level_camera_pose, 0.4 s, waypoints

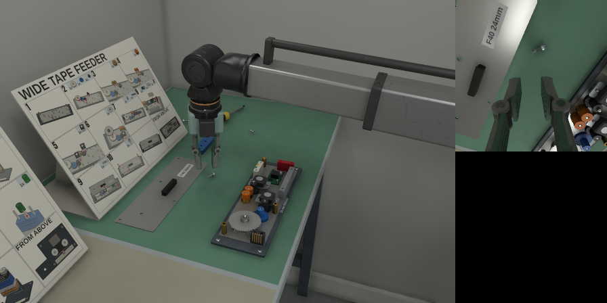R -48 494 817, -1 100 7, 99 0 12, 23. Base. Camera 561, 0 50 87, 100 0 0
R488624454499600507599500512023 B500500500

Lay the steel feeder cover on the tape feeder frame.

R467625449500600500594500465023
